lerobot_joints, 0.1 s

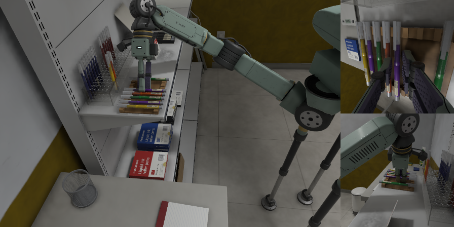R joints 51 107 -57 52 -65 109 37, 799 -133 260, 16 50 -85, -26 -81 -53, 16. Torso joints 590. Base. Camera 786 532 728, -8 -73 -68, -98 17 -7
{"j1.pos": 50.9, "j2.pos": 106.6, "j3.pos": -57.1, "j4.pos": 52.5, "j5.pos": -65.1, "j6.pos": 109.5, "j7.pos": 37.4, "grip.pos": 14, "t1.pos": 590.3, "forward.pos": 0.0, "left.pos": 0.0, "turn_left.pos": 0.0}

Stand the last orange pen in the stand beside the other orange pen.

{"j1.pos": 50.8, "j2.pos": 106.6, "j3.pos": -57.1, "j4.pos": 52.4, "j5.pos": -65.1, "j6.pos": 109.5, "j7.pos": 37.4, "grip.pos": 6, "t1.pos": 590.3, "forward.pos": 0.0, "left.pos": 0.1, "turn_left.pos": 0.0}
